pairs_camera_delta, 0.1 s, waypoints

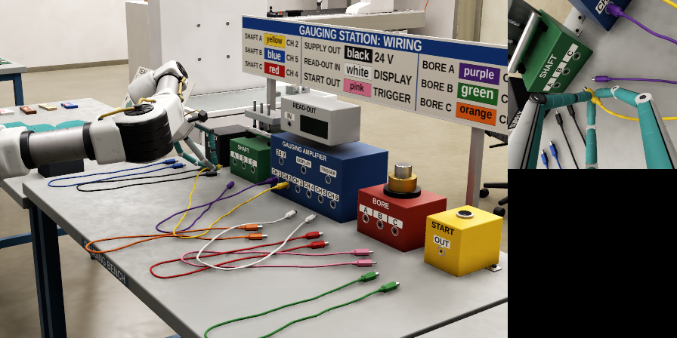R -108 -10 1915, 50 59 63, -55 78 -30, 7, tips 0 -7 197, 11 4 199, -11 4 199. Base. Camera 1447, -1 -96 -28

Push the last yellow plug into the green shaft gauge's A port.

position x=-7 y=-18 z=+68 rotation rx=+3.3 ry=+8.2 rz=-1.3 grip=-7 thumb thumb_x=+0 thumb_y=+7 thumb_z=-2 index index_x=-18 index_y=-7 index_z=-7 middle middle_x=+18 middle_y=-7 middle_z=-7 | base forward=+0 left=+0 turn_left=+0.0
